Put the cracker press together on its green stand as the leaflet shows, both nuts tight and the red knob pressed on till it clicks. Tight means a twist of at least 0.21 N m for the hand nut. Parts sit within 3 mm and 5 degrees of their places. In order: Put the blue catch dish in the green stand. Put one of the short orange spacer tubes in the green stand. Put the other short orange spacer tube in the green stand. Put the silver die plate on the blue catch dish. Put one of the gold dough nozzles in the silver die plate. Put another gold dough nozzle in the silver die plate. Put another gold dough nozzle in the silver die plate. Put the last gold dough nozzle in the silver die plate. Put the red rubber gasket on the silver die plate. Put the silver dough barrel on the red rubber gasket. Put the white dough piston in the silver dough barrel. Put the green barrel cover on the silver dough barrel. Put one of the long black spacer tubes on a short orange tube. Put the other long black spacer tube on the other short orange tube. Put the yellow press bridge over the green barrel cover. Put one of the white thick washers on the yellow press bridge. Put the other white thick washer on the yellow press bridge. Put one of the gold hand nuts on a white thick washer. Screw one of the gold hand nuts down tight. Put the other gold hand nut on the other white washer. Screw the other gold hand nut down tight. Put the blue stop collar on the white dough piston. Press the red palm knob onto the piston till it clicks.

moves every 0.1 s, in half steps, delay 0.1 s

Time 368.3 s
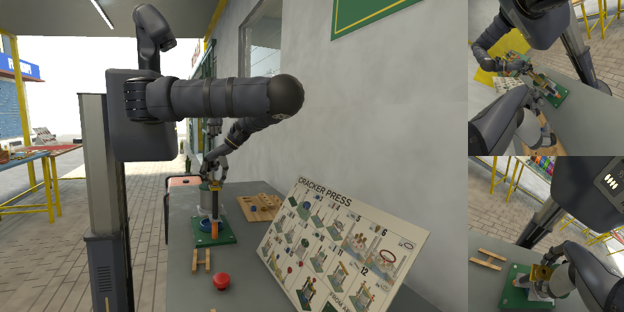C510 R482555457500600500400500505029t515524624i523567625m506568625r490540566l479539560e526488386 L469531553500600500509500600020t516478607i517428608m506457574r490460566l479461560e400493594

Ri500501500m500495500
Rt500501500i500499500m499500500
R502502498t501512498i499493498m500496498r500500499l500500499
Rt502525493i498487496m499490495r500500497l501500497
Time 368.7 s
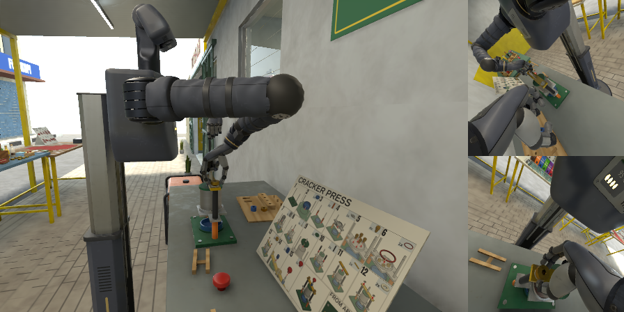C510 R482555457500600500400500505028t515522624i524566626m506565625r490540566l479539560e526488386 L469531553500600500509500600020t516478607i517428608m506457574r490460566l479461560e400493594

R502502500t503529491i498485495m500487494
Rt502521494i499488497m500490496r500500497
Ri499488496m500490496r500500497l501500497
Rt503521494
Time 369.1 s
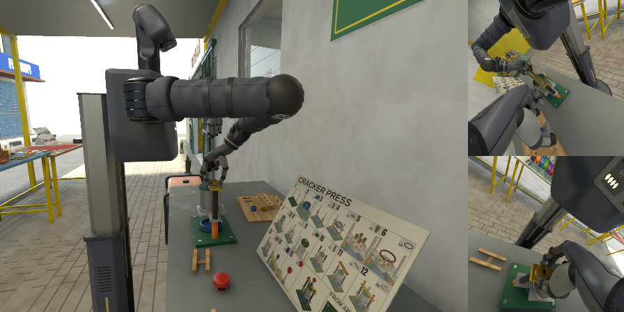C510 R482556457500600500400500505024t515526624i524565625m506564624r490540563l479539557e526488386 L469531553500600500509500600020t516478607i517428608m506457574r490460566l479461560e400493594

Rt503522493i498487496m499489496r500500497
Rr500500497l500500498
R500500500502502500500
R500500500502520500500
R500500498500540500500i497487496r500501498l500501498
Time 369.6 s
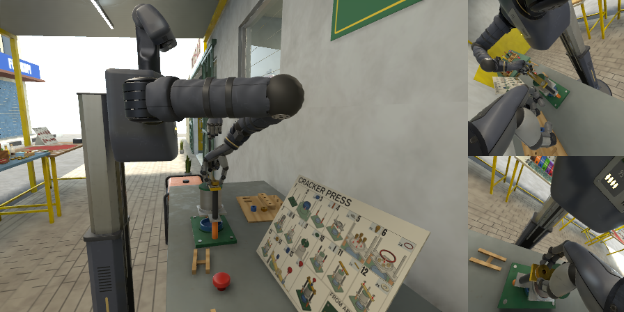C510 R482556457500600500400500505023t515526624i525564625m506563625r490540559l479539554e526488386 L469531553500600500509500600020t516478607i517428608m506457574r490460566l479461560e400493594

R500500498500548500500t503523493
R500500498500550500500t504525492i497486495m500488495
R502500498500550500500t505528490i497485495m500487494r500501499l500501499
R502500498500550500500t506530489i497484494m500486493
